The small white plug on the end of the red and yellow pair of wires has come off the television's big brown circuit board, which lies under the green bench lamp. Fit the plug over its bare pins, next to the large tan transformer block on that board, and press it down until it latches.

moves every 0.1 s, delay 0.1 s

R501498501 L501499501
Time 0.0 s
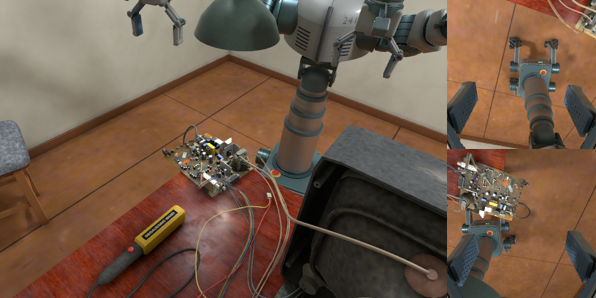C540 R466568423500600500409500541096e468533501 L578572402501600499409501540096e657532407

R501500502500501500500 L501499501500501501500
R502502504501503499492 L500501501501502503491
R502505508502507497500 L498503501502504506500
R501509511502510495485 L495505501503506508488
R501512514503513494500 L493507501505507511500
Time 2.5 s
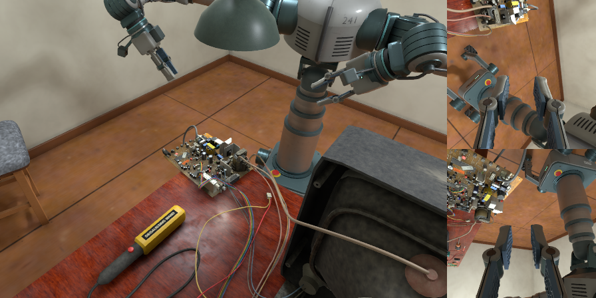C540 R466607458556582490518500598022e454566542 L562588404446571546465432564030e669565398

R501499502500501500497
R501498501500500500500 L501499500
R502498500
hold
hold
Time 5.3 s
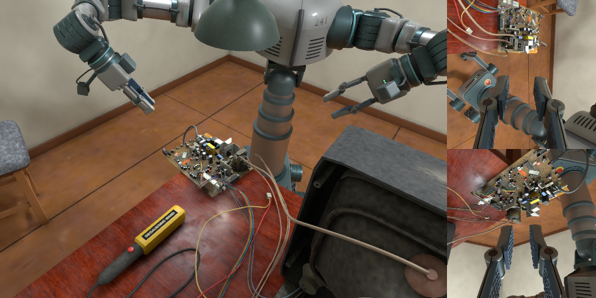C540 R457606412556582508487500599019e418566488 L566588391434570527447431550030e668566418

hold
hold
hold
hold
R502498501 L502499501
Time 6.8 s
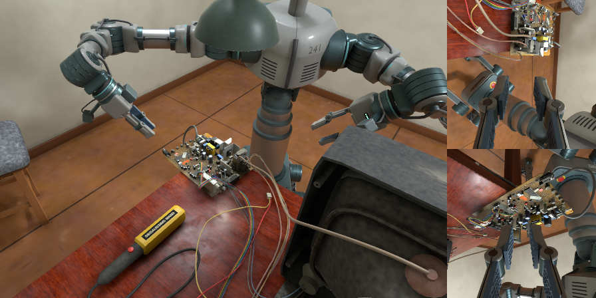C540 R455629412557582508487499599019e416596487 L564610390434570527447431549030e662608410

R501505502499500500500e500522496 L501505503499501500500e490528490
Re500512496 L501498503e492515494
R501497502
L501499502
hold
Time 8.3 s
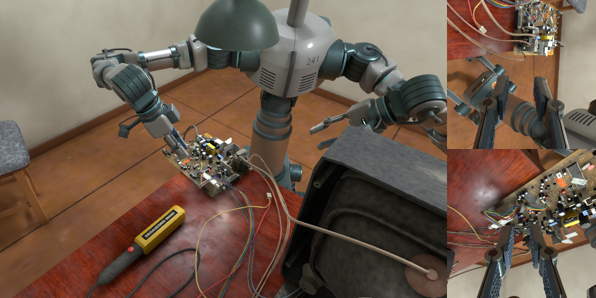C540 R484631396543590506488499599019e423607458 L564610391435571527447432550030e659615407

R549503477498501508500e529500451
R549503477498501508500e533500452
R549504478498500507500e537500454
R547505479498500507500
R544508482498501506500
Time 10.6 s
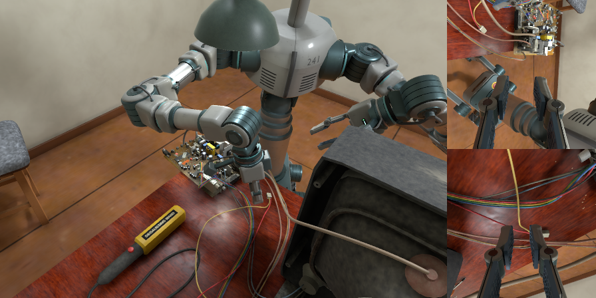C540 R528646376526597503489500599019e453611422 L565610391434570527447431550030e659615407

R504512500
R505514499
R505514500
R504511501
R503508502
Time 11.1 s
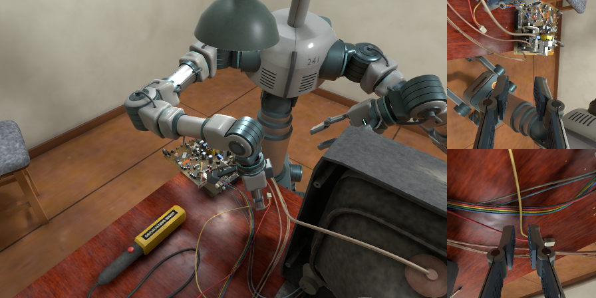C540 R530653375525597503489500599015e455615422 L565610391434570527447431550030e659615407

R502505501
R501502501
hold
R499499501500500500485
hold
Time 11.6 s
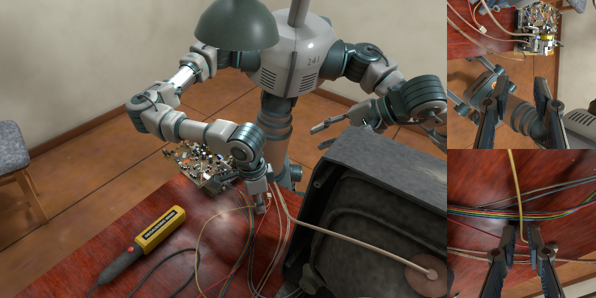C540 R531655375525597503489500599014e455616422 L565610391434570527447431550030e659615407

hold
R500498501
hold
hold
R498497501
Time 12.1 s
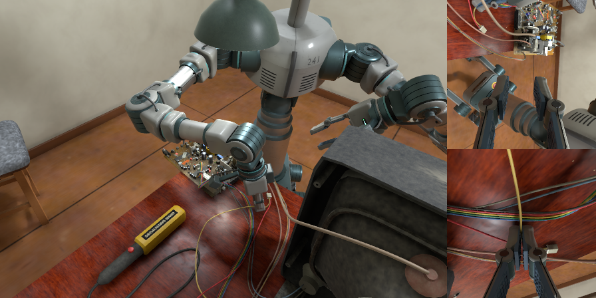C540 R531655375525597503489500599001e455616422 L565610391434570527447431550030e659615407

R495495501
R491491500
R488489499
R485486499
R482484499
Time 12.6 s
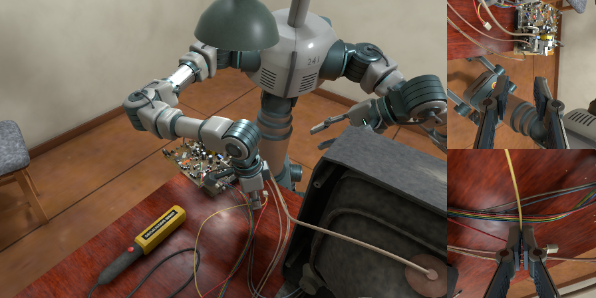C540 R527652375525597503489500599001e452614424 L565610391434570527447431550030e659615407

R482480501498498499500
R484478503496496498500
R486476506493493496500
R487475508491491495500
R489476510490490495500
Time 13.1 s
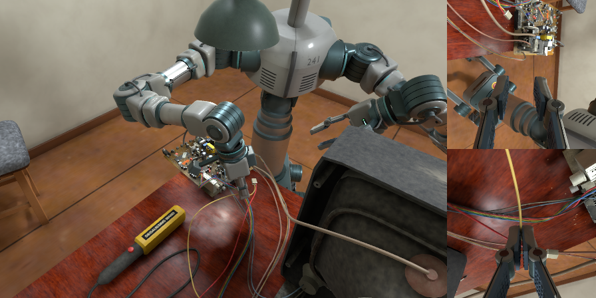C540 R518641376529596497482509598001e444610430 L565610391434570527447431550030e659615407

R491479512490489495500
R493483513489489494500
R494487514488488494500
R495489515488488494500e482501520
R496489514489488494500
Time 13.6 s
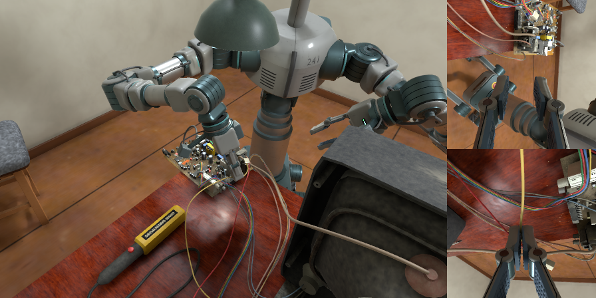C540 R514632383540590484464532588001e434610440 L564610391434570527447431550030e659615407

R496488514489488494500 L496499502501500501500
R496489515488488494500 L491501504503501503500
R495490515488488493500 L484503506506502506500
R495491514489488493500 L478505507509502508500
R494492514489488494500 L471506508511503510500
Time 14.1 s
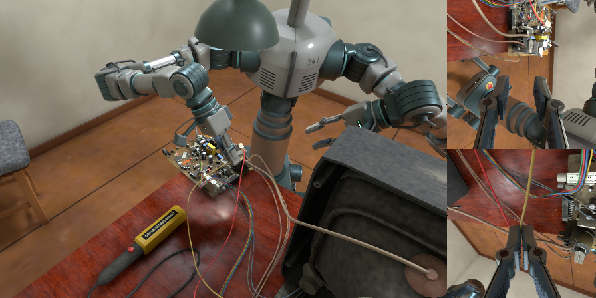C540 R512627390553581475451554568001e425611454 L559611393431564533452425546030e655620406

R494494514488488494500 L468508510513504512500
R494495514488489493500 L466508511513504513500
R494496514489489493500 L466508510513504513500
R494496514488488494500 L467508510513504513500
R494496513488488494500 L468509510513503513500
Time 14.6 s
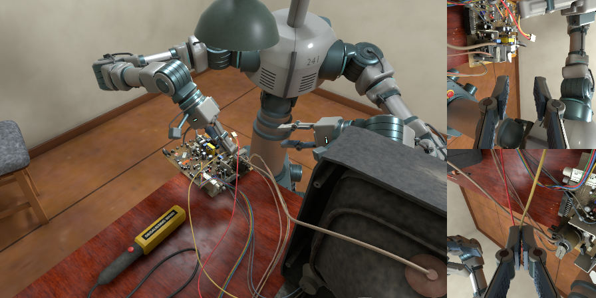C540 R508625397567568471445572543001e419611470 L542616398423539552473408528030e642635406

R495496513489489494500 L468510511513503513500
R495496511491491495500 L468510511513504512500
R497496508494494497500 L472509509512503511500
R499498505496496498500 L477508508510502510500e476520509
R501498503498497499500 L484505506507502507500
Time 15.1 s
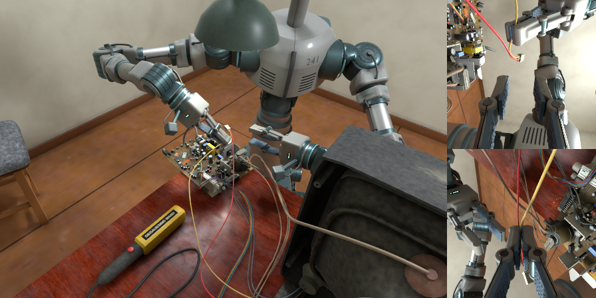C540 R506623403576558472446581521001e417608480 L525622404422508562494400506030e628649411

L490502504505501504500
L496500502502500502500
hold
hold
L502499501500500500500
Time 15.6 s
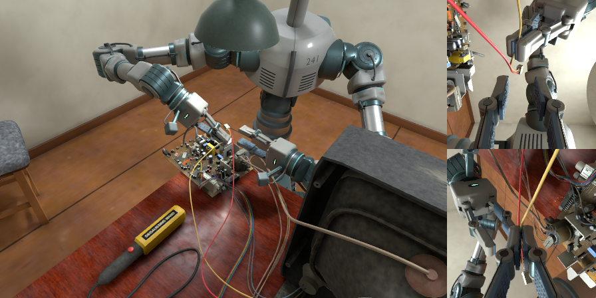C540 R506623403577557472446582519001e417608480 L521624405423500564500400500030e625651412

L501499501
hold
hold
R502498501 L500498501
hold
hold
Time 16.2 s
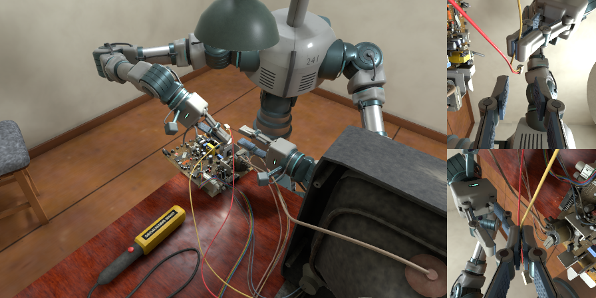C540 R506623403577557472446582519001e417609480 L520624405423500564500400500030e625651412

hold
L498499503500504500500
R501499501 L495501504500507500500
L490502506500511500500
L488503508500513500500
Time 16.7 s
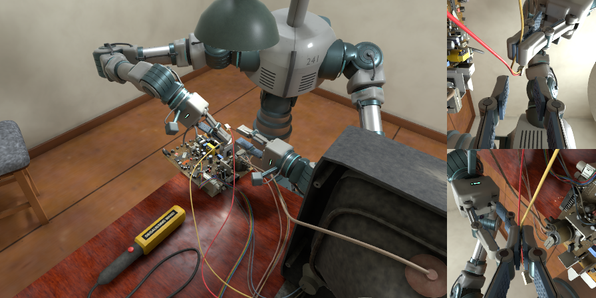C540 R506623403577558472446582519001e417609480 L518625407429500571499400500030e619650411

L488501509500511500500
L490501509500506500500
L494500508499503500500
L497499506
L499498503
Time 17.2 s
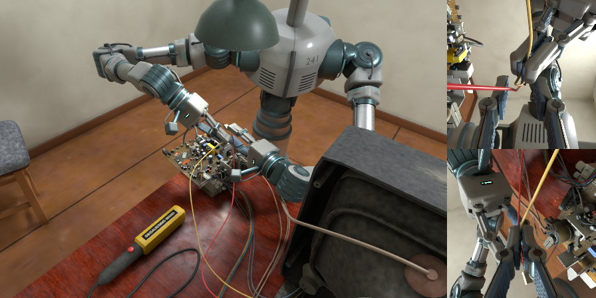C540 R506623403577557472446582519001e417609480 L513626410438500579499400500030e611648410

hold
hold
L501498501500500500470
hold
hold
hold
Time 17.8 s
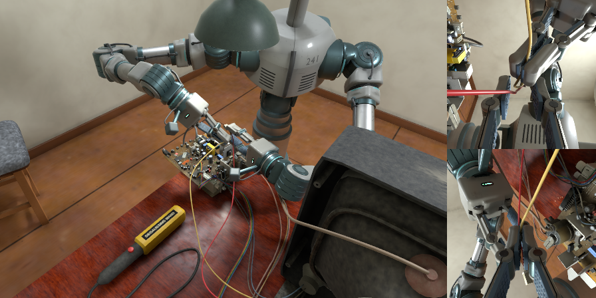C540 R506623403577557472446582519001e417609480 L513626411438501579499400500011e611648410

L501498500500499501500
hold
hold
L501497501
hold
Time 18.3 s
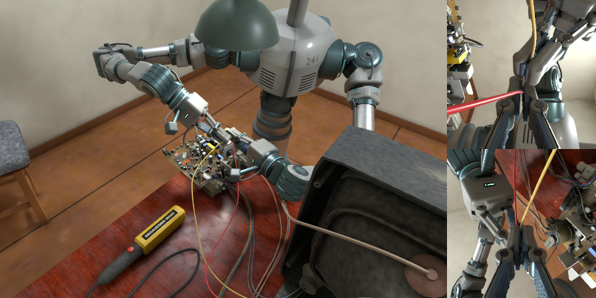C540 R506623403577557472446582519001e417608480 L513626411438500578500400500001e611649410

hold
R501498501500500500500
hold
hold
hold
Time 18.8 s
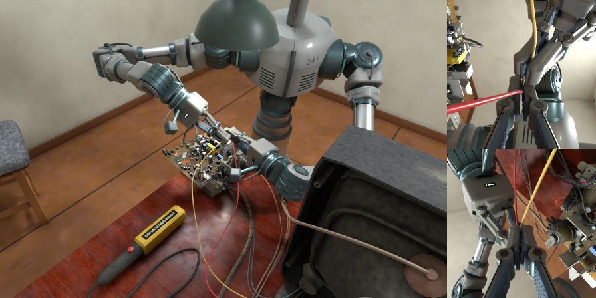C540 R506623403577557472447582519001e417608480 L513626411438500578500400500001e611649410

R501498501
hold
hold
hold
R501499501500500500519
hold
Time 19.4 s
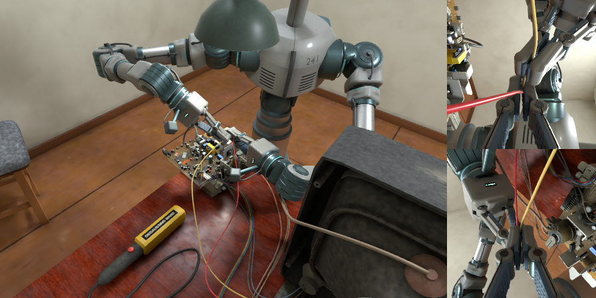C540 R506622403577557472447582519004e417608480 L513626411438500578500400500001e611649410

hold
hold
hold
R499498502
R495496504
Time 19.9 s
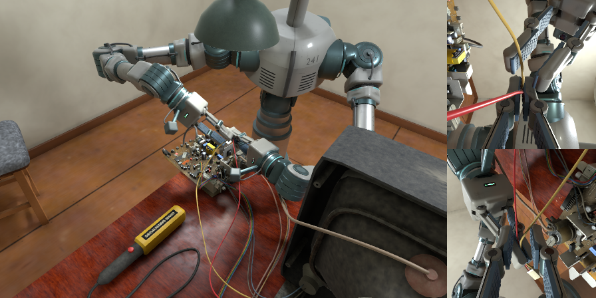C540 R506623403577557472447582519020e417608480 L513626411438500578500400500001e611649410

R488491506500500501500 L501499501499500499500
R481485508 L501499502497500498500
R474479509 L501501504494500496500
R469475510 L501502505492500494500
R469475511 L501503505489500491500
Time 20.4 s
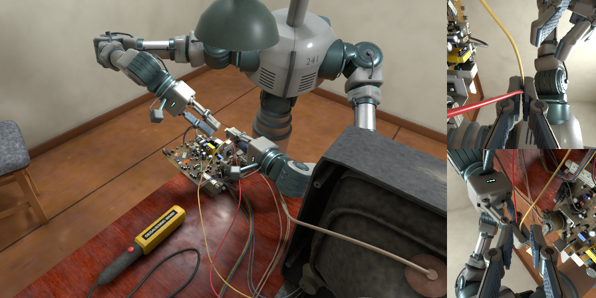C540 R494615407577558472446582519020e415600491 L513627412438509578494400508001e612646409

R473478510 L501504506486500489500
R480482507 L502504507485500489500
R486487505 L502505507485500489500
R493493503 L502504506485500488500
R498497502 L502504506485499488500
